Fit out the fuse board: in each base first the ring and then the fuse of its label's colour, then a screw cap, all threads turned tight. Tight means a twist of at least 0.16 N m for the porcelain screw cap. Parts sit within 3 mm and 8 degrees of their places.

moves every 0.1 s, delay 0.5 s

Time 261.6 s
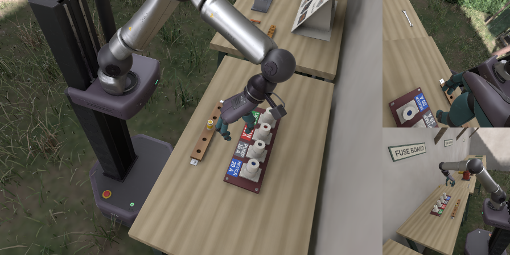C552 R536660367521598503403522488042t515518624i524576626m506576625r490540566l479539560e495587438

hold
hold
hold
hold
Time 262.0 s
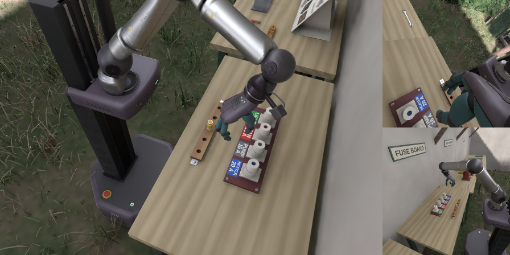C552 R536661367521598503403522488042t515518624i524576626m506576625r490540566l479539560e495587438

hold
hold
hold
hold
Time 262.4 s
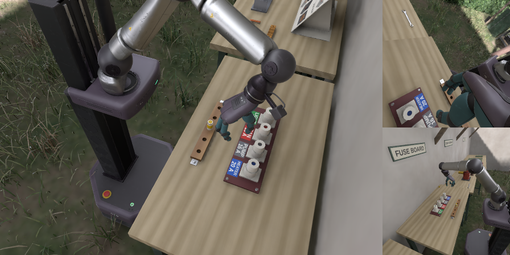C552 R536661367521598503403522488042t515518624i524576626m506576625r490540566l479539560e495587438

done
